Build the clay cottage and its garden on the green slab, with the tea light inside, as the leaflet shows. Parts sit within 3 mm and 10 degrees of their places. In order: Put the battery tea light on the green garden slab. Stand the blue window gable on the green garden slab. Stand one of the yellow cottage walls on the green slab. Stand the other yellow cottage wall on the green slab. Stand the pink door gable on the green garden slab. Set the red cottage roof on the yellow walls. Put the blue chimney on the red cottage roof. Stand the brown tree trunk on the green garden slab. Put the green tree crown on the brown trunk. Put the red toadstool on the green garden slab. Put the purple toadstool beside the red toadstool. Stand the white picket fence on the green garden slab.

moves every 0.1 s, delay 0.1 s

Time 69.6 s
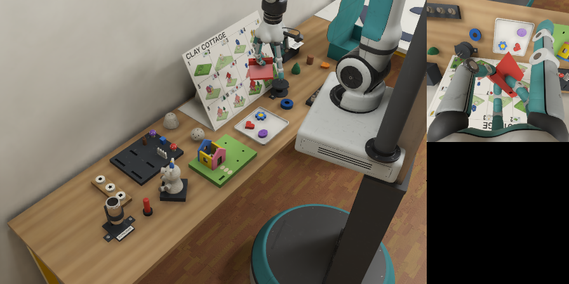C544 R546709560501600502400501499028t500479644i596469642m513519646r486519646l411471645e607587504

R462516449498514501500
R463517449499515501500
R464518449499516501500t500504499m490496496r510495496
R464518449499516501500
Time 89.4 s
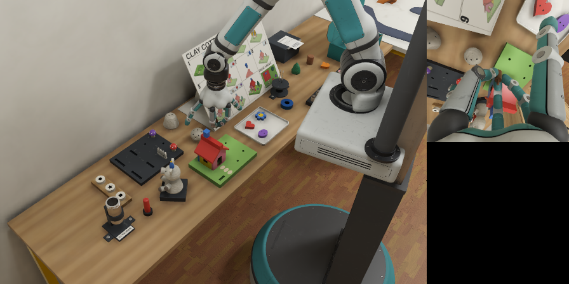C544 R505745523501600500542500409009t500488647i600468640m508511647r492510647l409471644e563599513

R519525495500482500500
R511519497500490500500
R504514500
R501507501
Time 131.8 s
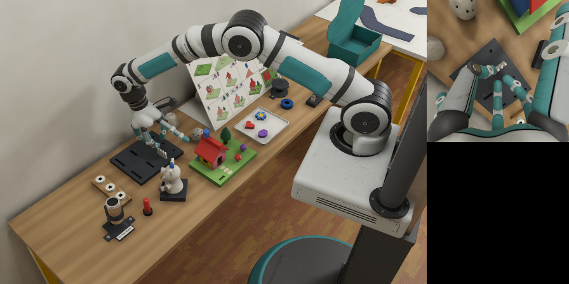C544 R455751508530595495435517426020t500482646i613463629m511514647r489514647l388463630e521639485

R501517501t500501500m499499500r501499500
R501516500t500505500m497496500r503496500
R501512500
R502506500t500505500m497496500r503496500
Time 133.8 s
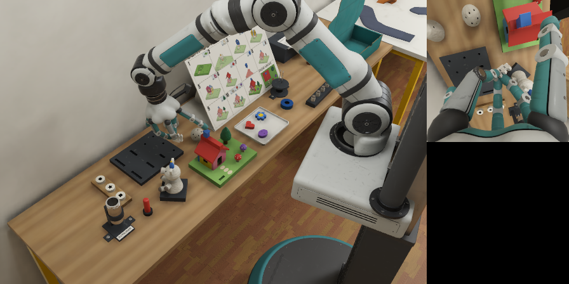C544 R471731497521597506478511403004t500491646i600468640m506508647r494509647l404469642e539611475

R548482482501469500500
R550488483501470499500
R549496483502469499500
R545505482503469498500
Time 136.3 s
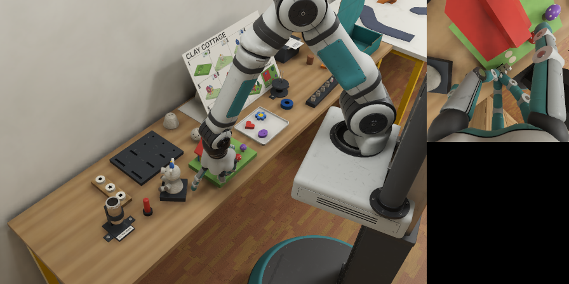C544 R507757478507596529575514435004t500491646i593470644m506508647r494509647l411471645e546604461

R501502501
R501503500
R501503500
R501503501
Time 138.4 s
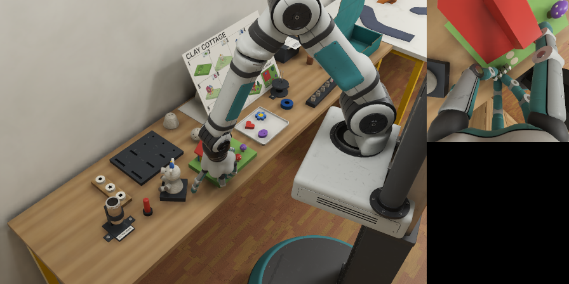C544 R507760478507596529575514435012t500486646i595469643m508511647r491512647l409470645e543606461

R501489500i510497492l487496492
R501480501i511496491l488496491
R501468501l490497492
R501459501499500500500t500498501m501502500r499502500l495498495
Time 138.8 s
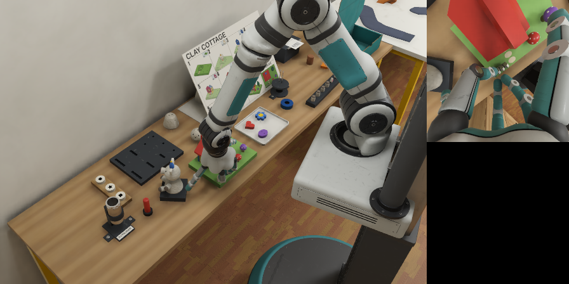C544 R507754478507596529575514435012t500486646i608465633m508511647r491512646l392465634e547604461

R502458500496500501500t500494501i503499497m503505500r497504500l496499496
R502461501493500501500t500491500m505507500r495507500l496499496
R501457502491500502500t500489500m507509500r494509500l498499498
R500452502489500503500t500489500m507510500r493510500
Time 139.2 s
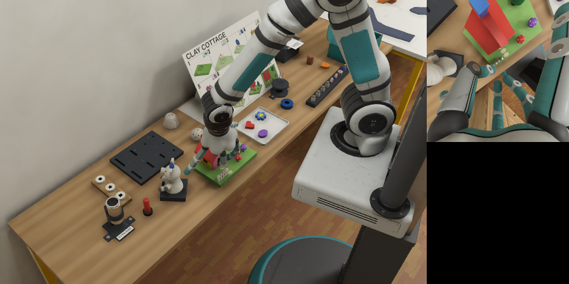C544 R507735478505598521575510434024t500479647i612463629m511516647r488516646l391465633e564594463

R501452502488500503500t500489500m507510500r493510500l498499498
R501455502488500502500t500489500m507510500r493510500l496499496
R501465501491500502500t500491500m506508500r494508500
R501477501494500501500m504505500
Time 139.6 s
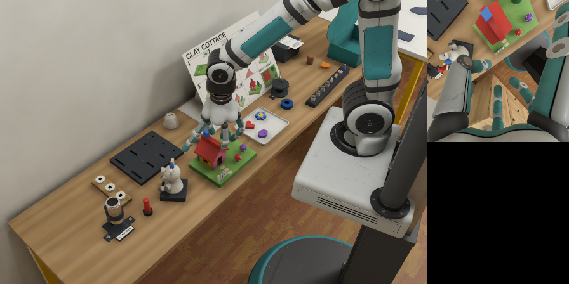C544 R507715478501600504574502433051t500466647i612463629m519527647r480527646l391464633e583589464

R501489501497500500500
hold
hold
hold
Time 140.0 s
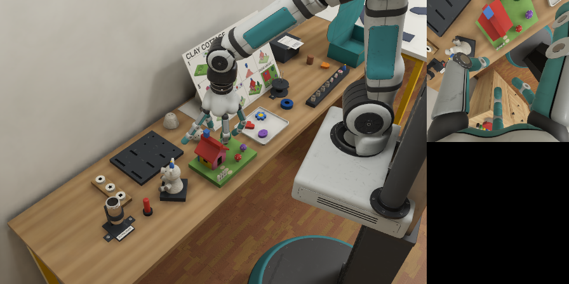C544 R507711478500600500574500433060t500462647i612463629m522531647r478531646l391465633e588588464

hold
hold
hold
hold
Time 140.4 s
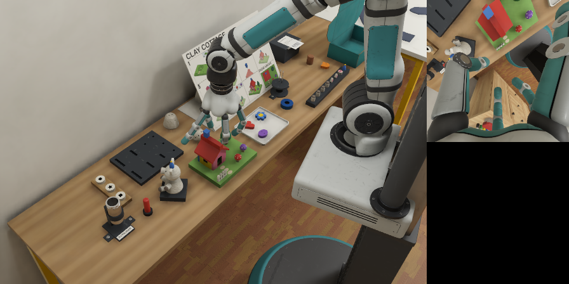C544 R507711478500600500574500433060t500462647i612463629m522531647r478531646l391465633e587588464

hold
hold
hold
hold
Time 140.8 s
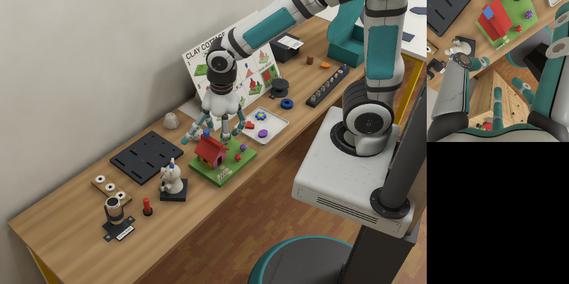C544 R507711478500600500574500433060t500462647i612463629m522531647r478531646l391465633e587588464

done
